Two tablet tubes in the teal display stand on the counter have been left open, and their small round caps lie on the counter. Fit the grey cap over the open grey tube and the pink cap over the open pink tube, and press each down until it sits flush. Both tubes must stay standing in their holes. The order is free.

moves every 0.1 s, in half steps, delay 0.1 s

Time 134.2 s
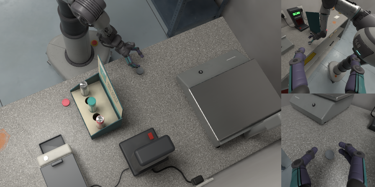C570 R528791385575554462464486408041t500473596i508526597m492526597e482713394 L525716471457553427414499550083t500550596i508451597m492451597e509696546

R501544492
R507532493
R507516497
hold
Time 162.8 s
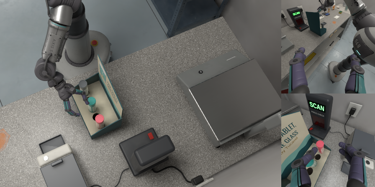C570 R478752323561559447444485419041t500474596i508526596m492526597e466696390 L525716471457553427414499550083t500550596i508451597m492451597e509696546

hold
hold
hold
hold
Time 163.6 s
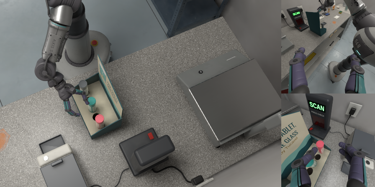C570 R478752323561559447444485419041t500474596i508526596m492526597e466696390 L525716471457553427414499550083t500550596i508451597m492451597e509696546

done
